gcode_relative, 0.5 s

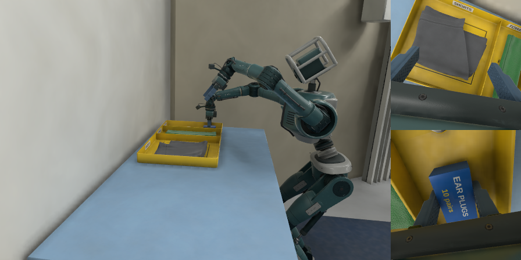R 564 -352 27, 1 1 -100, -2 -100 -1, 49. L 563 62 303, 62 8 -78, 13 -99 -1, 109. Base. Camera 461 1649 555, 9 -96 -26, -99 -10 2

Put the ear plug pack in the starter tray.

T1 G91 G1 X-0.1 Y-0.1 Z1.9 A0.0 B0.0 C0.0 S66.0
